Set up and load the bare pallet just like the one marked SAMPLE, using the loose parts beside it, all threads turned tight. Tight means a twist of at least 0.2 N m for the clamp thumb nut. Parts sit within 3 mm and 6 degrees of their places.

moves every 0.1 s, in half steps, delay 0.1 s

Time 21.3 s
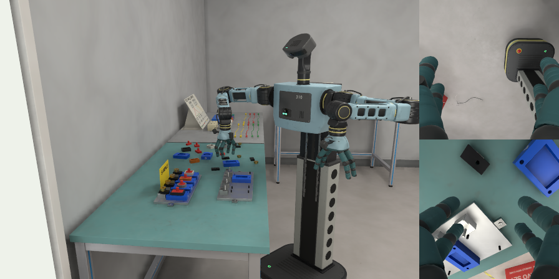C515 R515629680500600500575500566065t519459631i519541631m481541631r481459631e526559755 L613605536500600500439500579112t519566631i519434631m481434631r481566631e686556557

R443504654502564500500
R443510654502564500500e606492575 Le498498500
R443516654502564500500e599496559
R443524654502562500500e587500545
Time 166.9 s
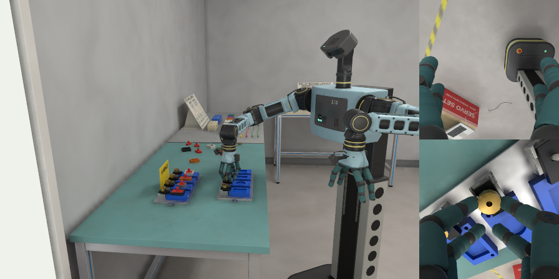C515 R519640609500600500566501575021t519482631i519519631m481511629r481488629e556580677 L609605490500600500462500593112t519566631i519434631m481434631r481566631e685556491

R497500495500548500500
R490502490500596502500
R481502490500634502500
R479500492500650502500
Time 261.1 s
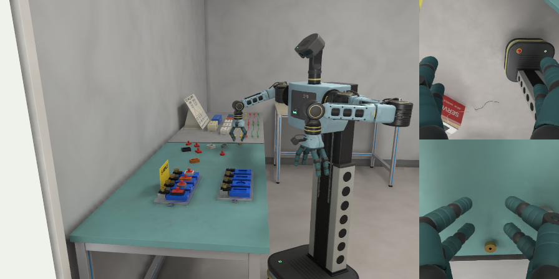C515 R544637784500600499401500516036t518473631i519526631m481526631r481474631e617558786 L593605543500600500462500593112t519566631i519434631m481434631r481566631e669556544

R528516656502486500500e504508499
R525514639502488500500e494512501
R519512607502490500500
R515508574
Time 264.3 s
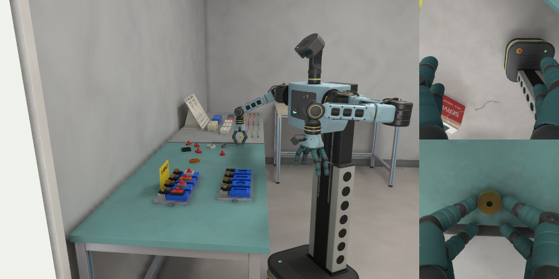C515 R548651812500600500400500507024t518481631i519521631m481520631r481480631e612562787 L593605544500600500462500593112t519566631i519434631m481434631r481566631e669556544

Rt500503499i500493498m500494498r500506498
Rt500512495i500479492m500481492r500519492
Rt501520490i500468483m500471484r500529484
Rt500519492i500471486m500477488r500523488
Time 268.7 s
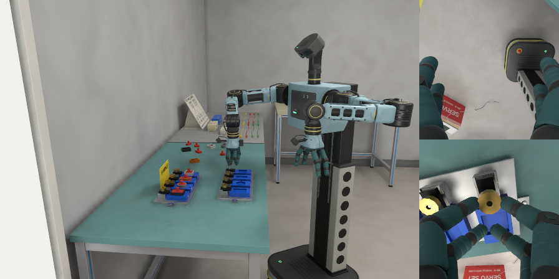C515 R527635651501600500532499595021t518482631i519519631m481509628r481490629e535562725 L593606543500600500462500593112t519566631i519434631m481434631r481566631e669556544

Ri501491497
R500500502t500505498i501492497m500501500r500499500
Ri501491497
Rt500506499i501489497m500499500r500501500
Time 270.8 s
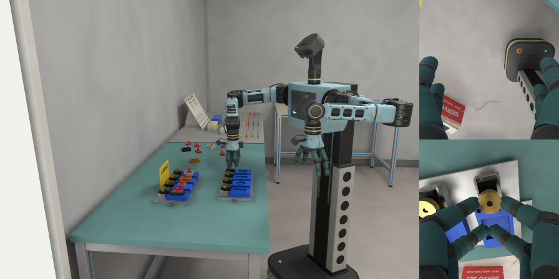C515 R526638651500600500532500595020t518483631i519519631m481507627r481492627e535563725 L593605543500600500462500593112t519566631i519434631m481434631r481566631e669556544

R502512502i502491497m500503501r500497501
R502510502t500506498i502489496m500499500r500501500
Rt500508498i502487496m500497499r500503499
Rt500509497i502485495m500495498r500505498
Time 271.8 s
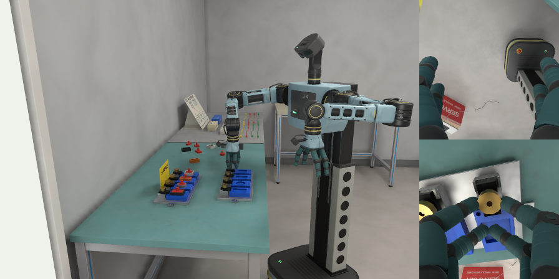C515 R526640651500600500532500595020t518483631i519519631m481507627r481492627e536564724 L593605543500600500462500593112t519566631i519434631m481434631r481566631e669556544

R490502488498618500500i502491497
R484502485498644502500i502491497e501510486
R480502488500654500500t500507498i502488496m500498499r500503499e501508486
R477502494500658500500t500510497i502485495m500494498r500506498e500504488
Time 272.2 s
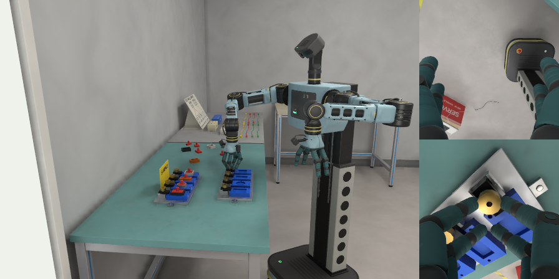C515 R525640649500600499581500559021t518482630i519519631m481510628r481490628e536566723 L593605543500600500462500593112t519566631i519434631m481434631r481566631e669556544

R476502498500658500500t500511497i502484494m500493497r500507497
R475500504500660500500i502484494
R476500510498660500500t500509497i502486495m500498499r500502499
R479502516498660500500t500508498i502487496m500499500r500501500e502510511
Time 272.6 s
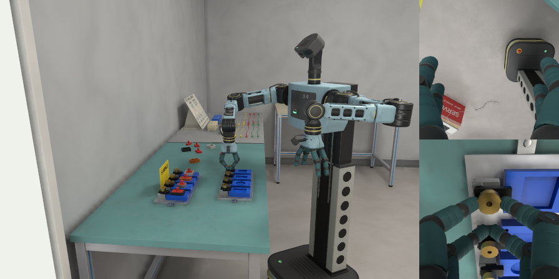C515 R520640648500600500594500465020t518482631i519519631m481506627r481493627e536567721 L593605543500600500463500593112t519566631i519434631m481434631r481566631e669556544

R482502521498660500500t500507498i502489497m500501501r500499501e501504514
R485502524500660500500t500506498i502490497m500502501r500498501
R491502527500660500500i502491498m500503501r500497501
R497502528500660500500t500505499i502493498m500503501r500497501
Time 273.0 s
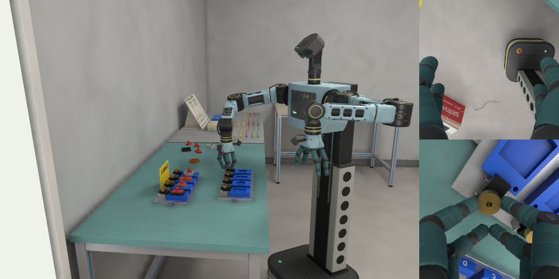C515 R517640651500600500532500405020t518482631i519519631m481508628r481491628e536568724 L593605543500600500462500593112t519566631i519434631m481434631r481566631e669556544

R503502529500660500500i502493498m500503501r500497501e504508523
R507502528500658500500i502491497m500501500r500499500e504506523
R513502527500658500500t500506498i502491497e505506527
R518502522498660500500i502491497e505510525
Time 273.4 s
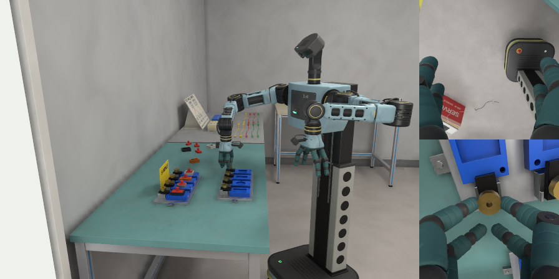C515 R518640655500600500447500415021t518482631i519519631m481510629r481489629e537569728 L593605543500600500462500593112t519566631i519434631m481434631r481566631e669556544

R521502518498660500500i502491498e506510523
R526502513498660500500t501507498i502490497m500498499r500502499e505512515
R527502509500660498500t501508498i502488496m500497499r500503499e506514513
R528500501500660498500i502487496m500496499r500504499e504514503
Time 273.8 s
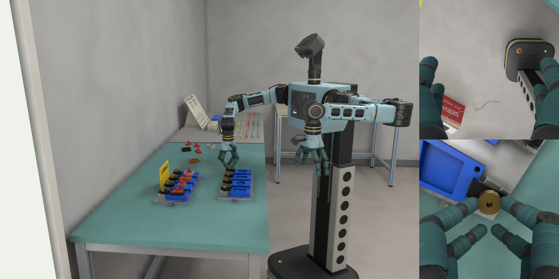C515 R521640657500600499401500487020t518482631i519519631m481509628r481491628e538571731 L593605543500600500462500593112t519566631i519434631m481434631r481566631e669556544

R527502495500660498500i502488496r500502499e504516501
R524502490500660500500t500507498i502488496m500499500e503516494
R521502486500658500500t500506498i502490497m500502501r500498501e502518488
R518502481500660500500t500505498i502492497m500504501r500496501e501518482
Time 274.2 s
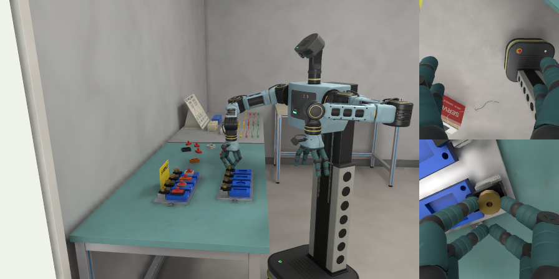C515 R525640656500600499427500568020t518483631i519519631m481507628r481492628e538573731 L593605543500600500462500593112t519566631i519434631m481434631r481566631e669556544

R513502484500632498500t500504499i502493498m500504501r500496502
R508500489500586500500i502493498m500504501
Rt500506499i502490497m500499500r500501500
R502500500500516500500t500508497i502488496m500496498r500504498
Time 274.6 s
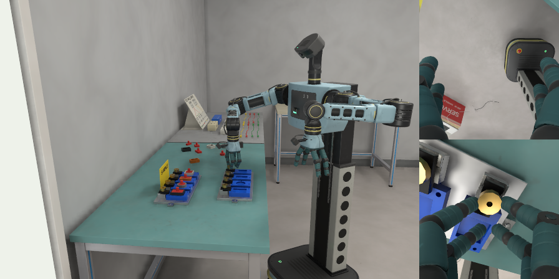C515 R527640654500600500476500597021t518482631i519519631m481511629r481489629e538575729 L593605543500600500462500593112t519566631i519434631m481434631r481566631e669556544

Ri502488496
Rt500507498i503489497m500498499r500502499
Rt500506498i503489497
Rt500503499i501495498
R502502502t500501500i500500499
Rt500498500i500502500m500503500r500497500
Rt500496500i500504500m500505500r500495500
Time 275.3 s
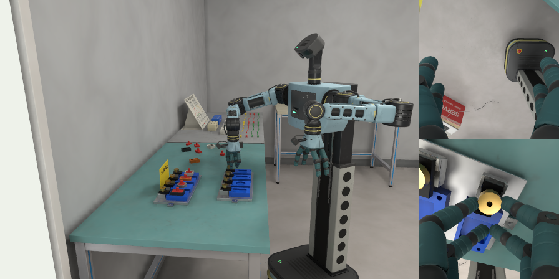C515 R527640653500600500478500598022t518482631i519520631m481508627r481492628e538575729 L593605543500600500462500593112t519566631i519434631m481434631r481566631e669556544

Rt500496500i500504501m500505501r500495501
Ri500503500
R502498502i500501500m500508502r500493502
Rt500499500m500509502r500492502
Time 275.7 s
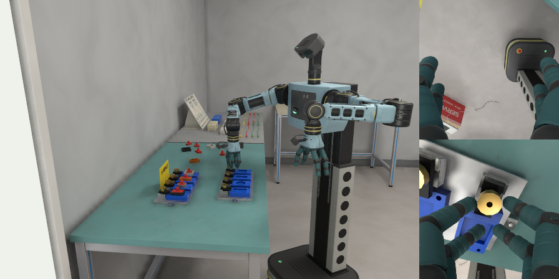C515 R527640653500600500478500598029t518478631i519524631m481512628r481487628e538575729 L593605543500600500462500593112t519566631i519434631m481434631r481566631e669556544

R499498506500474500500m500509502r500492502
R493496515500428500500t500499500r500494501
R490496521500384500500m500504501r500496501
R486496522500356500500e497482514
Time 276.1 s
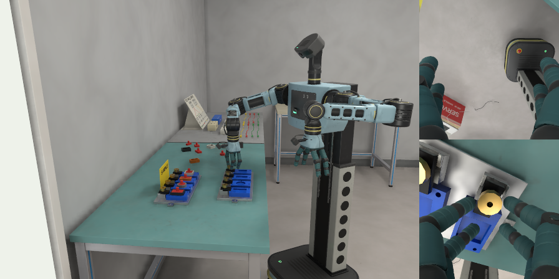C515 R526640654500600500465500594031t518477631i519524631m481521630r481479630e538575729 L593605543500600500462500593112t519566631i519434631m481434631r481566631e669556544

R482498519500346500500e496478509
R479498514500342500500
R478498510500340500500
R477498504500340500500
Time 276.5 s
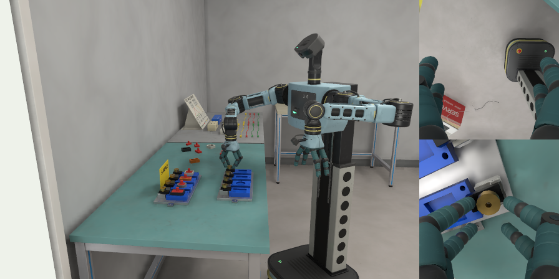C515 R523640657500600500408500539031t518477631i519524631m481523631r481477631e538572731 L593605543500600500462500593112t519566631i519434631m481434631r481566631e669556544

R476500498498340500500e496486491
R477500492498340500500e495486485
R480500488500340502500e494488479
R483498485500340502500e495492475
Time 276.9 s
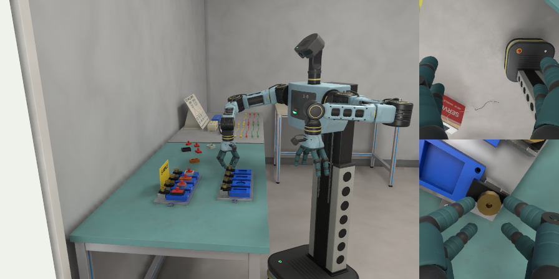C515 R519640656500600499417500444031t518477631i519524631m481523631r481477631e537569729 L593605543500600500462500593112t519566631i519434631m481434631r481566631e669556544

R489498482500340502500e495494473
R494498479500340502500e495490473
R500498478500340502500
R504498478500340500500
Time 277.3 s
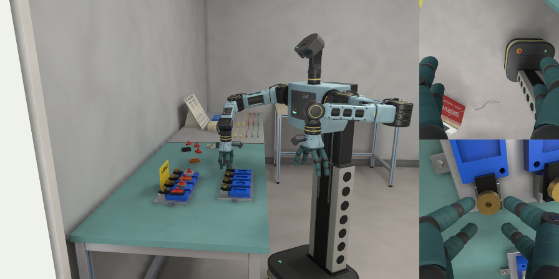C515 R517640653500600499480499402031t518477631i519524631m481523631r481477631e536568726 L593605543500600500462500593112t519566631i519434631m481434631r481566631e669556544

R510500479500340500500
R516500481500340500500e498494479
R519500485500340502500e497488483
R522498490500340502500
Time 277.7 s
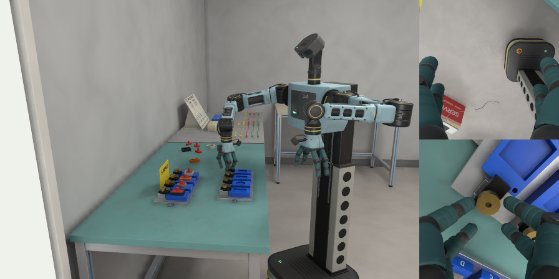C515 R518640650500600500563500423031t518477631i519524631m481523631r481477631e536568723 L593605543500600500462500593112t519566631i519434631m481434631r481566631e669556544

R525498495500340502500
R526498501500340500500
R526498505500340500500
R524500511500340500500e499490506
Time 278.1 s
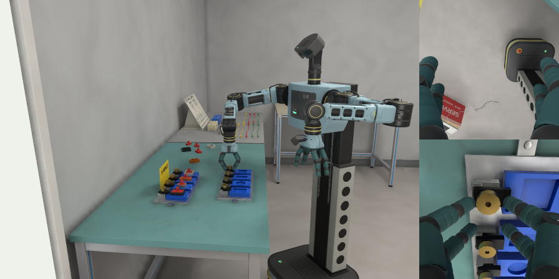C515 R522640648500600500599500511031t518477631i519524631m481523631r481477631e536566722 L593605543500600500462500593112t519566631i519434631m481434631r481566631e669556544

R521500516500340500500e499486514
R519500520500340500500e499486514
R515500519500366500500t500504500i500496500m500496500r500504500
R510498514500412500500
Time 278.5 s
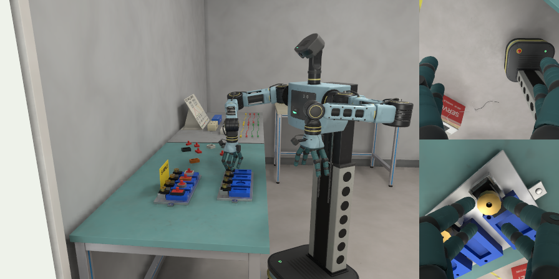C515 R526640650500600500554500584031t518477631i519524631m481523631r481477631e536564724 L593605543500600500462500593112t519566631i519434631m481434631r481566631e669556544

Rt500504500i500496500r500504500
Rt500504500i500496500m500496500r500504500
Rt500503499i500495499m500496499r500505499
Rt500512495i500481493m500482493r500518493
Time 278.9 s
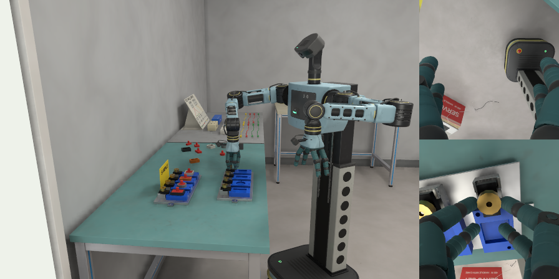C515 R526640651500600500529500596023t518481631i519520631m481519631r481482631e536564725 L593605543500600500462500593112t519566631i519434631m481434631r481566631e669556544

Rt500520490i500469484m500471485r500529484
Rr500525486
R500498500500528500500t500519492i500471486m500485492r500515492
R495498493500574500500t500517494i500474488m500488494r500512494
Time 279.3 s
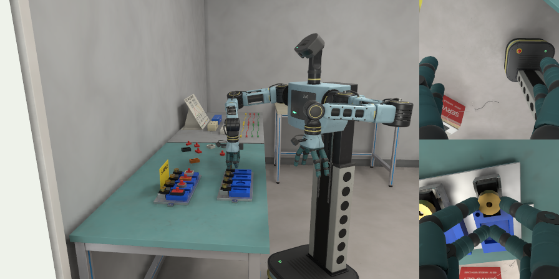C515 R526640651500600500530500595019t518483630i519518630m481506626r481495626e536564725 L593606543500600500462500593112t519566631i519434631m481434631r481566631e669556544

R490498488500618500500t500516494i500476489m500489495r500511495
R486498485500644500500t500515495i500477490m500491496r500509496e500510480
R482498489500656500500t501514495i500479491m500492496r500508496e499504482
R479498492500660502500t501513496i500481492m500493497r500507497
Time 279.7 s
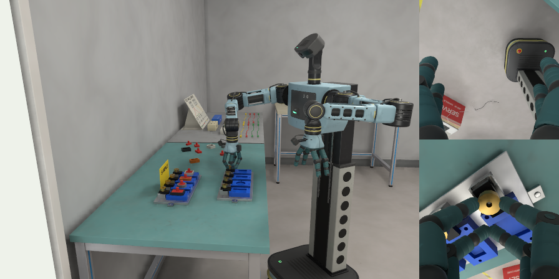C515 R525640649500600500573500569019t518483630i519518630m481506626r481495626e536566723 L593605543500600500462500593112t519566631i519434631m481434631r481566631e669556544

R476498498500660502500t501512496i500482493m500495498r500505498
R477498504500660500500t500511497i500483494m500496499r500504499
R478500510500660500500t500510497i500485495m500497499r500503499e502508502
R479500514500662500500t500509497i500486495m500498499r500502499e501508504
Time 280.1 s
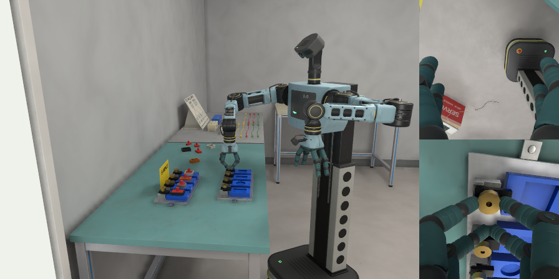C515 R521640648500600500597500477020t519482631i519518631m481507627r481494627e536567722 L593605543500600500462500593112t519566631i519434631m481434631r481566631e669556544

R482500519500662500500t500508498i500488496m500500499r500500499e502504513
R486500522500662500500t500507498i500490496m500502500r500498500e503508517
R491498525500662500500t500506498i500491497m500502501r500498501e503506519
R497500528500660500500e504504525
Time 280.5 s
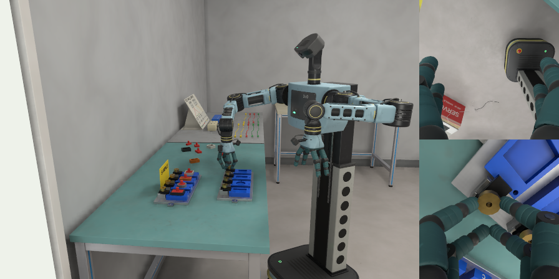C515 R518640650500600500552500415020t518482631i519518631m481508627r481493627e536568723 L593605543500600500463500593112t519566631i519434631m481434631r481566631e669556544

R503500527500660500500t500508497i500489496m500500501r500501500
R507500526500660500500t500508498m500499500
R512500525500662500500i500488496
R518498522500662500500e505506525
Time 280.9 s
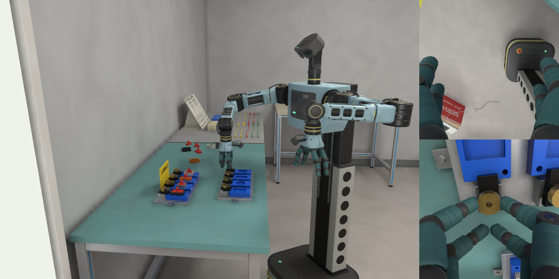C515 R518640655500600500457500410020t518482631i519518631m481509628r481493628e537569728 L593605543500600500462500593112t519566631i519434631m481434631r481566631e669556544

R521500518498662500500t501507498i500489497r500499500
R524500513498662500500t501506498i500491497m500501500r500498501
R525500507500660500500t500505498i500492497m500503500r500497501
R526500501500662498500t500504499i500493498m500504501r500497501e503512505
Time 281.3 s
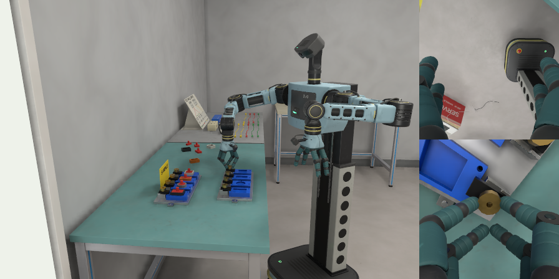C515 R520640657500600499406500467020t518482631i519519631m481508628r481492628e537570731 L593605543500600500462500593112t519566631i519434631m481434631r481566631e669556544

R525500495500660498500m500503501e502512498
R524498490500662500500t500507498i500489496m500498499r500502499e501512492
R521500486500662500500t500509497i500487495m500495498r500505498e502516488
R517500483500662500500i500486495e503518486
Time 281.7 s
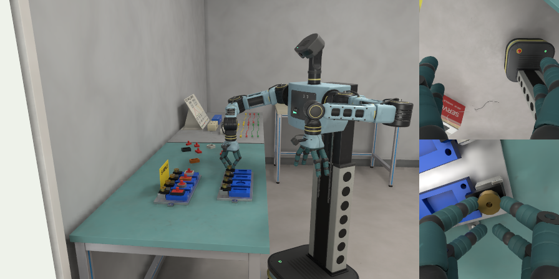C515 R525640656500600500421500562020t518482631i519519631m481511628r481491628e538573731 L593605543500600500462500593112t519566631i519434631m481434631r481566631e669556544

R511500484500634500500m500496499
R506498491500586500500i500487496m500499500r500501500
R505500497
Rt501507498i500489497m500501501r500499501
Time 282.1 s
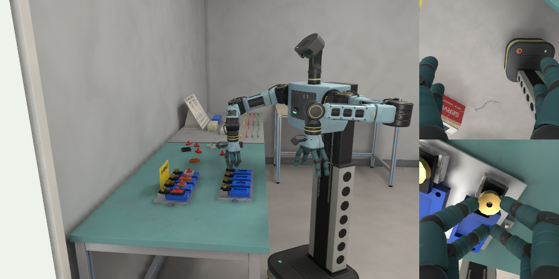C515 R526640654500600500474500597020t518482631i519519631m481508627r481493627e538575729 L593605543500600500462500593112t519566631i519434631m481434631r481566631e669556544

R502498502500506500500
Rt500506499i500490497m500502501r500498501
Rt500505499i500491498m500502501r500498501
Rt500505499i500493498m500503501r500497501
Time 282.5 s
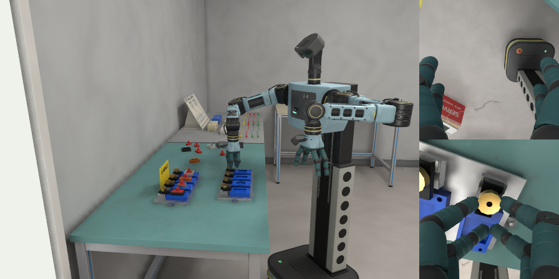C515 R526640653500600500481500598021t518482631i519519631m481510629r481491628e538575729 L593605543500600500462500593112t519566631i519434631m481434631r481566631e669556544

R502500502t500502499i500496499m500501500r500499500
Rt500500499i500500499m500499500r500501500
Rt500498500i500502500m500500499r500500499
Rt500496500i500504500m500503500r500497500
Rt500494500i500506500m500509501r500490501
Rt500496500i500504500m500510502r500489502
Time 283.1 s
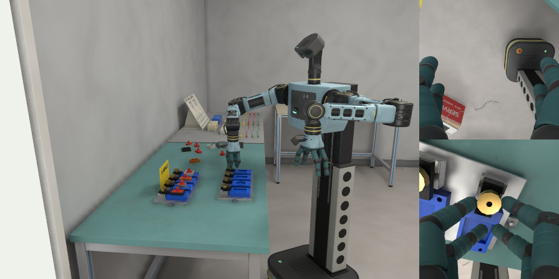C515 R526640653500600500481500598027t518479631i519522631m481511628r481489628e538575729 L593605543500600500462500593112t519566631i519434631m481434631r481566631e669556544

Rt500499500i500501500m500509502r500490502
Rm500506502r500493502
R499498508498474500500m500504501
R495498513498426500500
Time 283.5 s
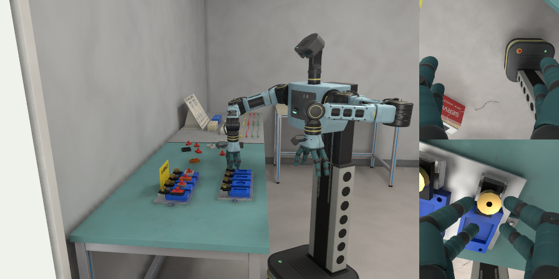C515 R526640654500600500479500598031t518476631i519524631m481521631r481478631e538575729 L593605543500600500462500593112t519566631i519434631m481434631r481566631e669556544

R492500519500382502500m500502500e497482514
R488500522500356502500r500499500
R484500519500344502500
R479498516500342500500
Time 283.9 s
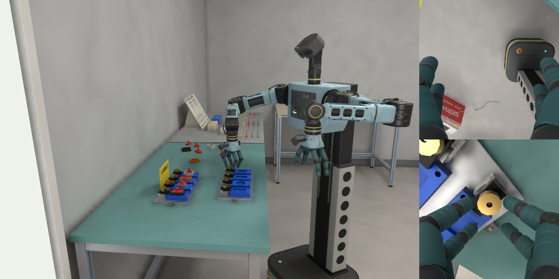C515 R525640656500600499427500569031t518477631i519524631m481523631r481477631e538573731 L593605543500600500462500593112t519566631i519434631m481434631r481566631e669556544

R478498510500340500500
R477500504500340500500e495484493
R476500498500338500500e494484487
R477498494500338502500e493484482
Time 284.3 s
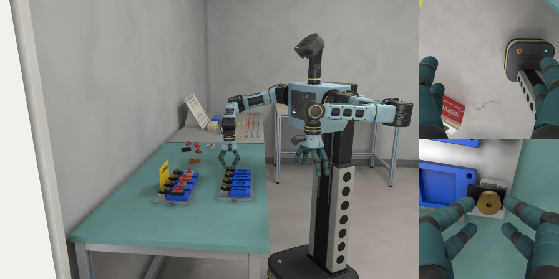C515 R521640657500600499403500476031t518477631i519524631m481523631r481477631e537570731 L593605543500600500462500593112t519566631i519434631m481434631r481566631e669556544

R479498490500338502500e494488479
R483498485500340502500e494490477
R489498482500340500500e495492473
R494498479500340500500e495494471
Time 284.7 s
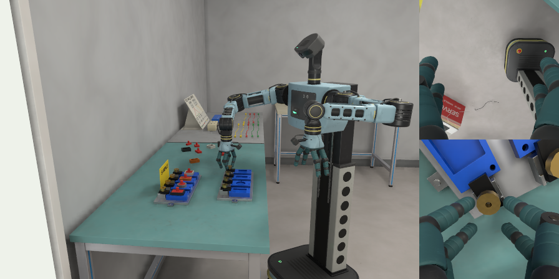C515 R518640655500600499448499415031t518477631i519524631m481523631r481477631e537569729 L593605543500600500462500593112t519566631i519434631m481434631r481566631e669556544

R498498477500340502500e496494475
R504500476500338502500e497494473
R510500479500338502500e496494475
R516498481500338500500e498494479
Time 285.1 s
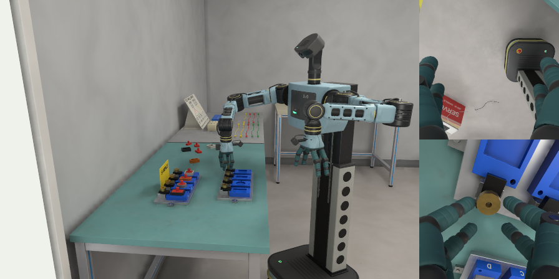C515 R517640651500600499533500406031t518477631i519524631m481523631r481477631e536568724 L593605543500600500462500593112t519566631i519434631m481434631r481566631e669556544

R519498485500340500500e499494486
R522498490500340500500e498494487
R525500495500340502500e499490496
R527500499500340502500
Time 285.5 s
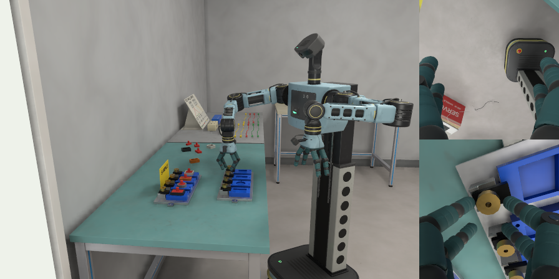C515 R520640648500600500594500467031t518477631i519524631m481523631r481477631e536567722 L593605543500600500462500593112t519566631i519434631m481434631r481566631e669556544

R526500505500340502500
R524498511500340500500
R521498516500338500500
R519498520500338500500e499488514
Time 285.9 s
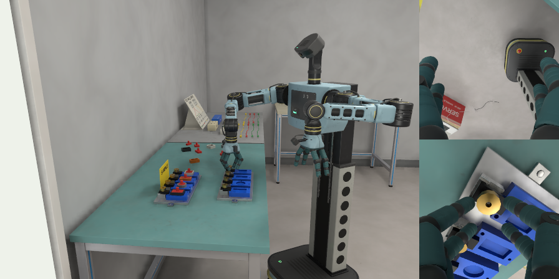C515 R525640649500600500579500562031t518477631i519524631m481523631r481477631e536566723 L593605543500600500462500593112t519566631i519434631m481434631r481566631e669556544

R515500519500366500500t500505500i500495500m500495500r500505500
R510500514500414500500
Rt500505500i500495500r500505500
R503498505500484500500t500502499i500496499m500497499r500504499
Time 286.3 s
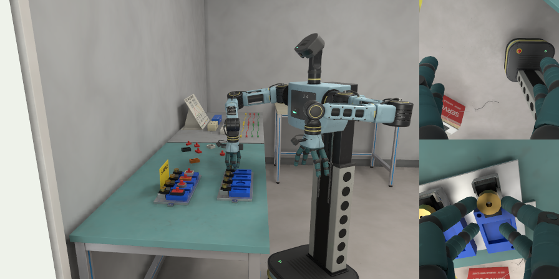C515 R526640651500600500532500595024t518480631i519521631m481519631r481481631e536564725 L593605543500600500462500593112t519566631i519434631m481434631r481566631e669555544

Rt500511496i500483494m500485495r500515494
Rt500518492i500472487m500474488r500526487
R498498500500526500500m500478489r500522489
R493498493500574500500t500511496i500483493m500496498r500504498
